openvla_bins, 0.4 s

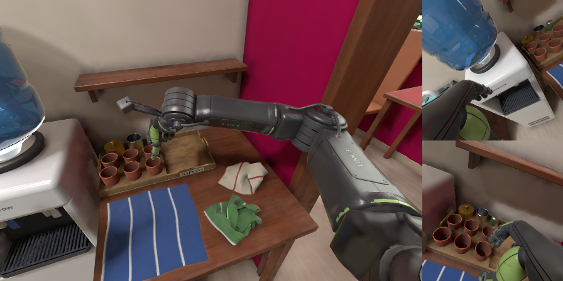R -168 22 577, -33 79 52, -26 -60 76, 52, tips 15 13 124, 23 80 125, 6 80 125, -10 40 66, -21 39 60. L -440 150 293, 0 79 62, 47 54 -70, 96, tips 15 12 123, 21 -106 124, 4 -106 125, -13 -107 122, -28 -104 102. Base. Head -28 38. Camera 554, 0 -79 -62

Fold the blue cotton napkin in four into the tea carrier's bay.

96 133 121 128 119 121 139 128 128 128 128 128 128 128 128 128 128 128 128 128 128 128 128 128 128 128 128 128 255 128 128 128 128 128 128 128 128 128 128 128 128 128 128 128 124 121 116 128 128
